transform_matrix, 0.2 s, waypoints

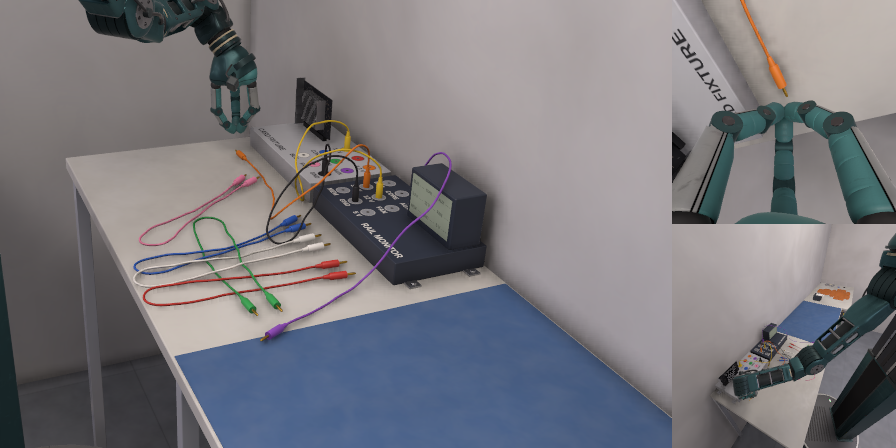R 574 89 61, 7 -2 -100, -26 97 -3, 1, tips 0 -8 153, 7 4 153, -8 4 152. Base. Camera -589 -1072 677, 71 54 -45, 63 -77 6
matrix: -0.964 -0.256 0.071 0.574 -0.258 0.966 -0.017 0.089 -0.064 -0.035 -0.997 0.061; gripper: 0.001; thumb: 0.000 -0.008 0.153; index: 0.007 0.004 0.153; middle: -0.008 0.004 0.152
base: 0.000 0.000 0.000

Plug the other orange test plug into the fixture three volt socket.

matrix: -0.962 -0.272 -0.002 0.568 -0.272 0.962 -0.001 0.072 0.002 -0.001 -1.000 0.031; gripper: 0.031; thumb: 0.000 -0.024 0.152; index: 0.020 0.012 0.152; middle: -0.020 0.012 0.152
